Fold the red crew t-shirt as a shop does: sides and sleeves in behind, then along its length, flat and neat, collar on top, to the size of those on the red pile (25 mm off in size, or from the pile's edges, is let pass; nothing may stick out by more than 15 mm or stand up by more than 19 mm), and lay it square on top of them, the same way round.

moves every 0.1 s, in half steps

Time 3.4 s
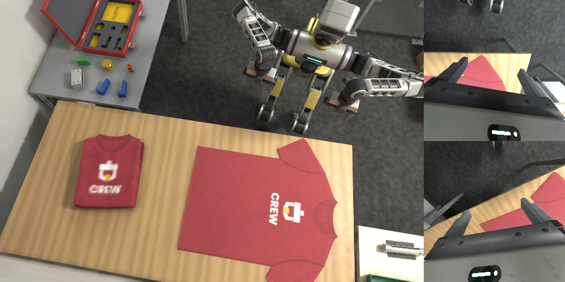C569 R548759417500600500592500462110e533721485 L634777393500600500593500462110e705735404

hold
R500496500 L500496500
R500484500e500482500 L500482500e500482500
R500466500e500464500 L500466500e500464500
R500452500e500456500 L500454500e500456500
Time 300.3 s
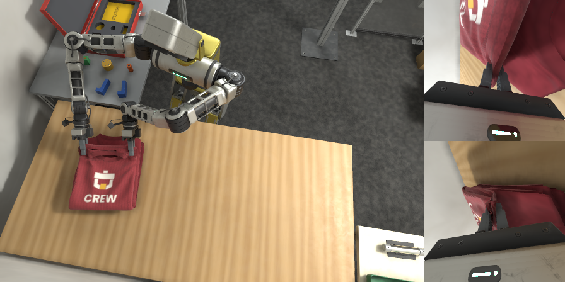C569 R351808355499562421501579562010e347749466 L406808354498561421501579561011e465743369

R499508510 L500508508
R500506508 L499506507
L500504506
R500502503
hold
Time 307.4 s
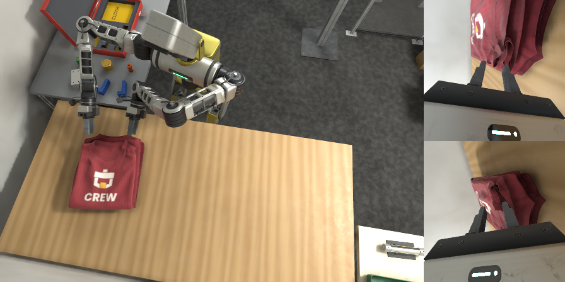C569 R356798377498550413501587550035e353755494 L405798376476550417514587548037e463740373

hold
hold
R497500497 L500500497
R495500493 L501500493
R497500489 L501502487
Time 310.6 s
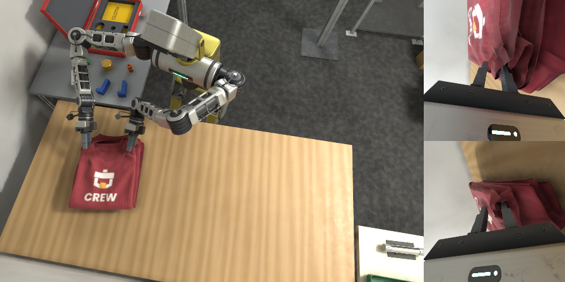C569 R353805361498550414501586550021e348753476 L404806359476550417514587548021e467744367

hold
R500500497500500500492 L499500499500500500493
R500500497
R500498497500500500495 L500500500500500500494
R500498497
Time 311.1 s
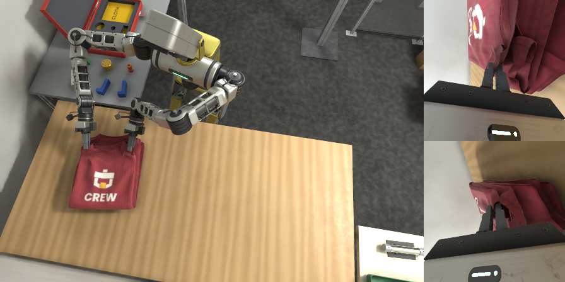C569 R353805361498550414502586550007e348753476 L403806359476550417514587548007e467744367

R500500497499500501495 L501500499500500500495
R501500496 L500500497
hold
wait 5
R499500501 L500500503
R499500504 L500500506
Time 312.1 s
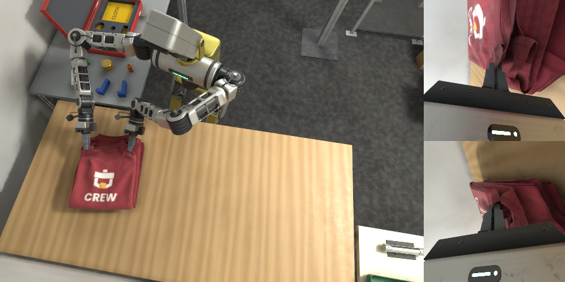C569 R353805360498550413501587550003e348753475 L403806359476550417514587548004e467744367

R499502507 L502500510500498500500
R498504511 L503502511
R498504514 L503502514500498500500
R496504516 L502500515500496500500
R498504514 L504500517
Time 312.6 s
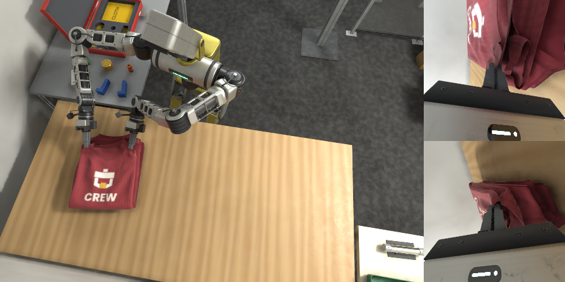C569 R352806363498550413501587550003e348753478 L404806362478550416513587548004e466744368

R498504514 L504502517500496500500
R499504516 L504502517500496500500
R498504517 L501502517500496500500
R498504514 L502500515500496500500
R498504514 L502500515500496500500
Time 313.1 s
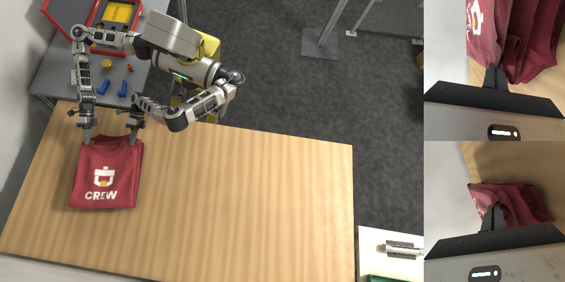C569 R352807367498550413501587550003e349754482 L405806367481550416511587549004e463745371

R499504513 L502502515500496500500
R499504513 L501502514e495512506
R499504510 L501502511500498500500e497518500
R500502506 Le499518499
R500500503 L501500501500498500500
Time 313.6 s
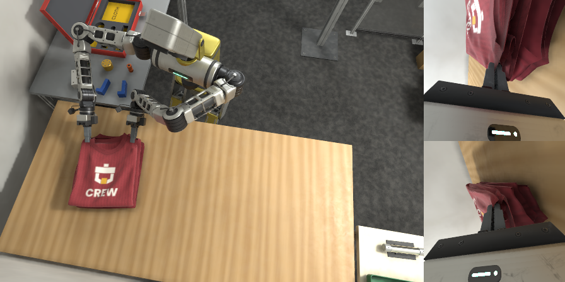C569 R352807370498550413501587550003e350754485 L405807370483550415509587549004e462748372

hold
L499498501
hold
hold
hold
R499500501 L501500501
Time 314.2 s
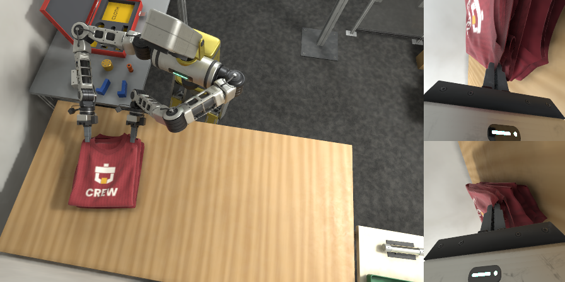C569 R352807370498550413501587550003e350754485 L405807370483550415509587549004e462749372

R499500504 L502500504
R499500507 L500500508501502499500
R499500507 L502502513
R499502510 L502502513503502500500e501508499
R501502511 L502504515503502500500e503512497
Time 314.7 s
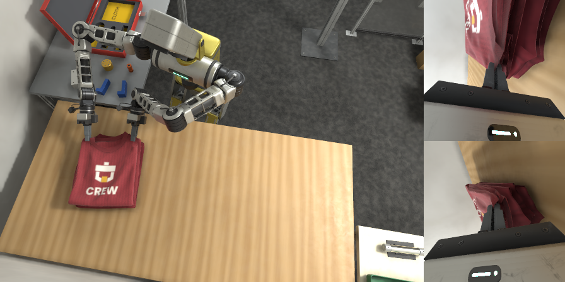C569 R352807372498550413501587550003e350754487 L406807372482551416510586550004e462749372

R501502511 L502504515503502500500e500516497
R499504510 L501504514e500514500
R498506511 L501506511501502499500e500512500
R499506510 L501506511e500512500
R499504507 L502504510503502500500
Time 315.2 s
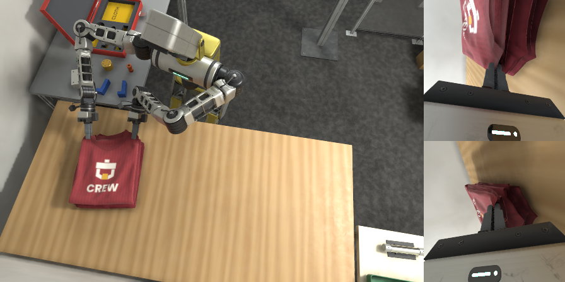C569 R352808375498550413501587550003e351754490 L406808375481552417512585551004e462753372

R499504504 L500504506
L500502503
hold
hold
hold
R499496499501500499511 L500496497500500500510
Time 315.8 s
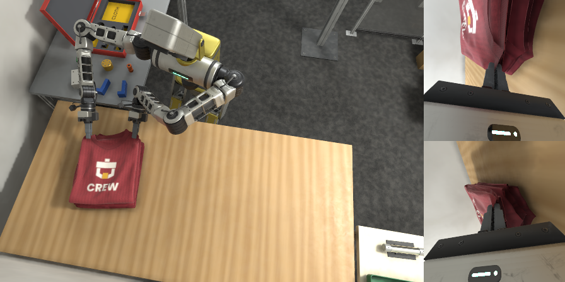C569 R351809375498550413501587550003e351755490 L406809376481553418512585552004e462754372

R500492497501500499517 L498492496500500500516
R500490494 L498492496
R501494496 L498494496
L500498497503502500500
R500500503500500500503 L501500501506504500503
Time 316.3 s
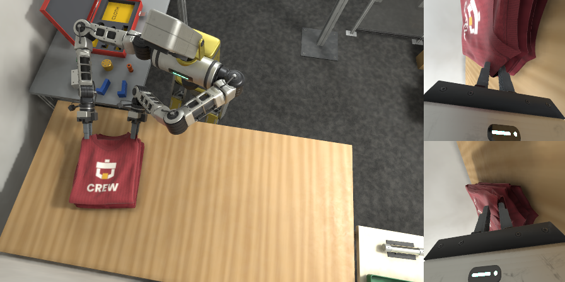C569 R351807375498550414502586550020e351754490 L406807375480554418512584552020e463752371

R501500511501500501500 L503502508510506498500
R501502520504500501500 L503502514513506495500
R500500530508500500500 L504502522517508494500
R499500534511500499503 L504502525518510495503
R500498527513500501500 L505500521520508496500
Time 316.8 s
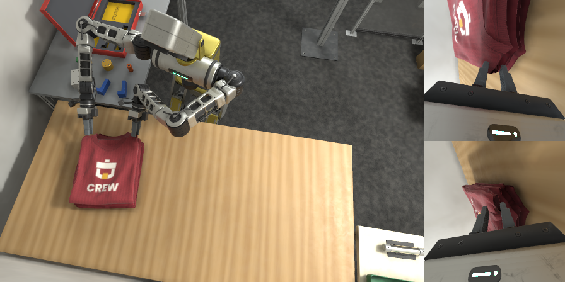C569 R351807381498555416501584555026e353755495 L407808380477565427520576562026e465752368

R501496517514500499500 L503496514521504495500
R500488508517498499500 L499488507521498495500
R502480504521500500500 L497480503521492495500
R501472501524500500500 L496472499520490493500
R503468500523500499500e495494487 L497470497520490493500e505484494
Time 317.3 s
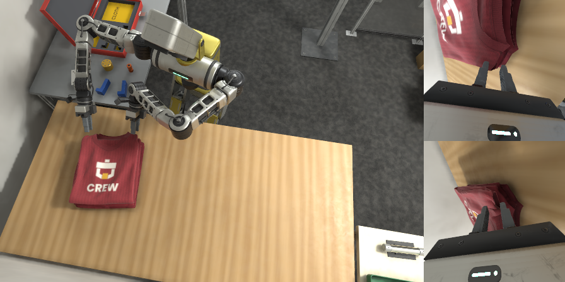C569 R352803383498569427501573569026e353754495 L407804382483578440521562576026e468751365

R503470500521500500500e490490478 L497470497518492495500e507470495
R503472500521500500500 L497472497517492496500e510464495
R501474496520500499500 L500474494515492498500e506476497
R500478494518500501500 L500478492515492498500e510488492
R501478490518500501500 L498478487513492498500e512480492
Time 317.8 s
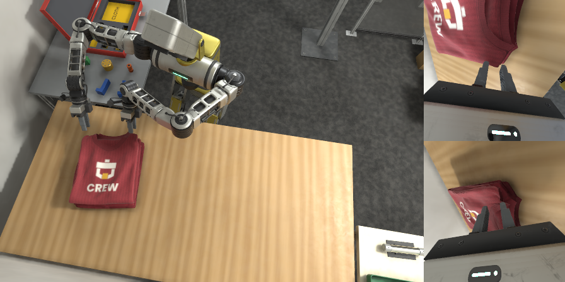C569 R352796383499581441502559581026e350751487 L406796381490588453517548586026e470745364

R504480487517500499497 L499480486511492499497e508474497
R501478482517500499500 L499480483511492499500e510478495
R500480479518500501500e493470448 L498480479513494498500
R502482474518500501500e496464445 L497480476513494498500
R500482473517500499500e499470442 L499480475513492498500
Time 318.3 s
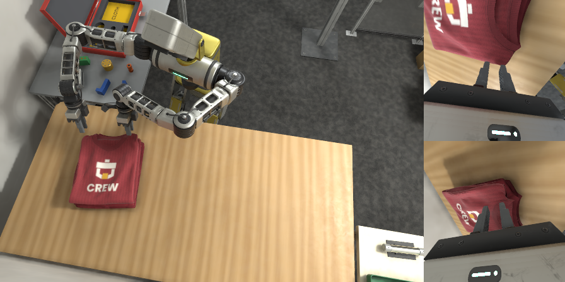C569 R353790378499590456502544590023e348744474 L406791376494593462512538592023e472740362

R500482470517500499500 L499480472513492501500
R500482467517500502497 L497482468511492499500
R501484463517500502500 L497484468513492498500
R500484462517500499500 L497484468513494498497
R500488465516500501500 L497488468511494499500
